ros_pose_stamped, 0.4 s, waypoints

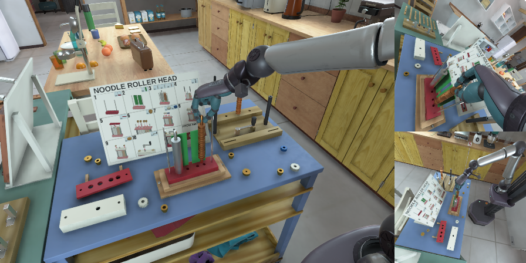R 545 232 243, 10 15 -98, 58 79 18, 0, tips 15 40 124, 24 57 125, 7 52 124, -10 43 56, -22 41 51. Base. Camera -2 435 645, 75 -25 -61, -34 -94 -3
pose: {position: {x: 0.5451, y: 0.2317, z: 0.2425}, orientation: {x: 0.309, y: 0.947, z: 0.086, w: 0.026}}
gripper: {position: 0.0000}
thumb: {thumb_x: 0.0153, thumb_y: 0.0399, thumb_z: 0.1239}
index: {index_x: 0.0238, index_y: 0.0565, index_z: 0.1254}
middle: {middle_x: 0.0066, middle_y: 0.0523, middle_z: 0.1245}
ring: {ring_x: -0.0104, ring_y: 0.0430, ring_z: 0.0561}
little: {little_x: -0.0218, little_y: 0.0414, little_z: 0.0509}
base: {forward: 0.0000, left: 0.0000, turn_left: 0.000}

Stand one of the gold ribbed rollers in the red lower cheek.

pose: {position: {x: 0.5450, y: 0.2280, z: 0.2404}, orientation: {x: 0.309, y: 0.947, z: 0.086, w: 0.027}}
thumb: {thumb_x: 0.0177, thumb_y: 0.0482, thumb_z: 0.1215}
index: {index_x: 0.0217, index_y: 0.0476, index_z: 0.1221}
middle: {middle_x: 0.0068, middle_y: 0.0521, middle_z: 0.1244}
ring: {ring_x: -0.0105, ring_y: 0.0433, ring_z: 0.0560}
little: {little_x: -0.0214, little_y: 0.0413, little_z: 0.0509}
